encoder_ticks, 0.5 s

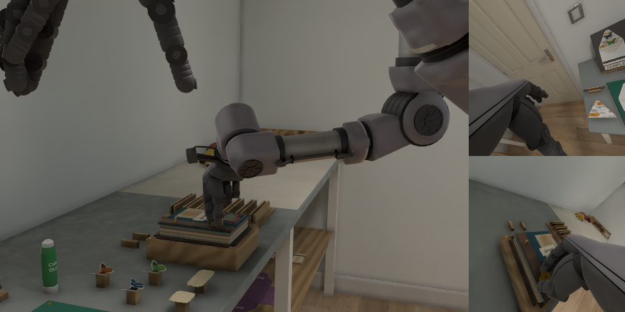R joints -9 0 94 -38 -83 91, 345 -374 95, 1 0 -100, 6 -100 0, 14, tips 13 29 124, 21 56 125, 5 60 125, -12 43 56, -28 40 51. L joints 26 16 116 -164 104 -172, 527 210 394, 0 -1 -100, -100 0 0, 96, tips 15 12 123, 26 -105 124, 5 -106 125, -16 -106 122, -40 -102 103. Torso joints 714. Base. Camera 515 620 407, -20 -96 -18, -98 20 1
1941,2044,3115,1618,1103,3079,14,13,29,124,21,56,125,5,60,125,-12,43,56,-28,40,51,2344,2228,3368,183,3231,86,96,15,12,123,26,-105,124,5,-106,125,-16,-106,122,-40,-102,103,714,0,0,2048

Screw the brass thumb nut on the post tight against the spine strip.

1994,2038,3066,1628,985,3226,0,22,68,106,19,36,116,5,39,114,-12,42,56,-27,39,51,2343,2230,3369,185,3231,86,96,15,12,123,26,-105,124,5,-106,125,-16,-106,122,-40,-102,103,714,0,0,2048
